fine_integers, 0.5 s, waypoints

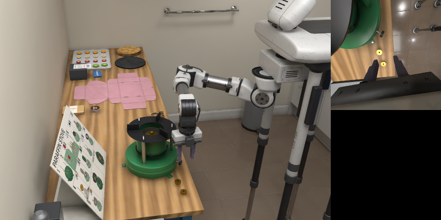R 642 198 909, 0 -1 -100, -99 -10 0, 42. Base. Camera 953 1335 1768, -17 -86 -48, -98 19 1
64155,19803,90873,23303,-20976,16,4188,0,0,0

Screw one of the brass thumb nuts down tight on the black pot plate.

66945,20816,81561,27931,-14301,5,4188,6,-3,0
